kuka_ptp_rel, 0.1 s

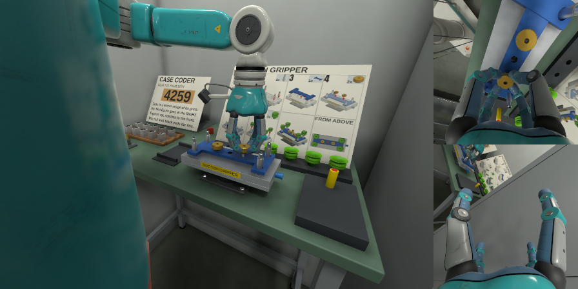R joints 19 36 20 121 101 -78 48, 420 -252 300, 39 91 -17, 91 -36 20, 126, tips 0 -73 123, 72 0 123, 0 72 123, -72 0 123. L joints 50 82 -55 124 -94 84 152, 358 352 97, -1 0 -100, -14 99 0, 20, tips 0 16 122, 17 0 123, 0 -17 123, -17 0 123. Torso joints 505. Base. Head 59 23. Camera 124 79 255, 47 79 -40, 86 -52 0

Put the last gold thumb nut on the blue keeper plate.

L: PTP_REL {A1 -0.19, A2 -0.15, A3 -0.13, A4 -0.12, A5 -0.29, A6 -0.16, A7 -0.03}
L: GRIP(5.4)
L: SET_index({index_x 1.2, index_y 0.0, index_z 1.2})
L: SET_middle({middle_x 0.0, middle_y -1.2, middle_z 1.4})
